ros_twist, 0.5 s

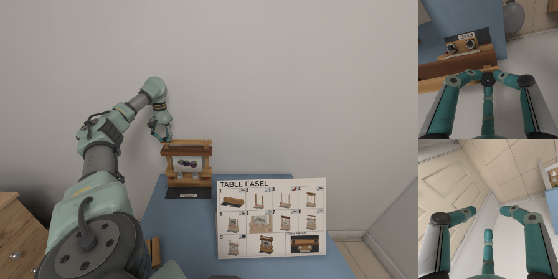R 475 -407 397, 43 -23 -87, 31 95 -10, 51, tips 0 -33 146, 29 16 147, -29 17 146. L 359 692 317, 1 1 -100, -91 42 0, 21, tips 0 19 146, 16 -10 146, -15 -9 146. Base. Head 48 31. Camera 85 68 698, 57 64 -51, 74 -67 0

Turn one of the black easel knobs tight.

right_twist: {linear: {x: 0.000, y: 0.000, z: 0.000}, angular: {x: 0.00, y: 0.00, z: 0.00}}
right_gripper: {position: 0.050}
right_thumb: {thumb_x: 0.000, thumb_y: 0.000, thumb_z: 0.000}
right_index: {index_x: 0.000, index_y: 0.000, index_z: 0.000}
right_middle: {middle_x: 0.000, middle_y: 0.000, middle_z: 0.000}
left_twist: {linear: {x: 0.001, y: 0.000, z: 0.000}, angular: {x: 0.01, y: 0.01, z: -0.85}}
left_gripper: {position: 0.007}
left_thumb: {thumb_x: 0.000, thumb_y: 0.000, thumb_z: 0.000}
left_index: {index_x: 0.000, index_y: 0.000, index_z: 0.000}
left_middle: {middle_x: 0.000, middle_y: 0.000, middle_z: 0.000}
cmd_vel: {linear: {x: 0.000, y: 0.000}, angular: {z: 0.000}}
head: {pan: 0.00, tilt: 0.00}
